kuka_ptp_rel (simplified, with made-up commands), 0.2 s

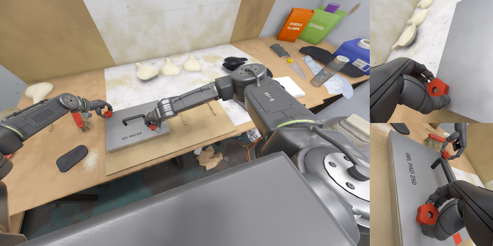R joints 78 24 -109 101 45 -40 51, 478 33 81, -1 0 -100, 66 75 -1, 31, tips 7 18 104, 21 61 105, 4 63 105, -9 36 47, -18 35 43. L joints 76 42 -101 59 113 -36 -37, 640 266 82, -1 2 -100, -75 66 2, 29, tips 25 -19 104, 19 -62 105, 3 -58 105, -9 -36 47, -18 -35 43. Torso joints 732. Camera 121 -20 636, 50 -16 -85, -31 -95 0

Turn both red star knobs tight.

R: PTP_REL {A1 0.41, A2 0.10, A3 -0.28, A4 -0.22, A5 0.80, A6 0.78, A7 -1.14}
R: GRIP(15.7)
L: PTP_REL {A1 2.58, A2 1.58, A3 -5.16, A4 5.13, A5 -6.25, A6 6.13, A7 15.45}
L: GRIP(13.3)
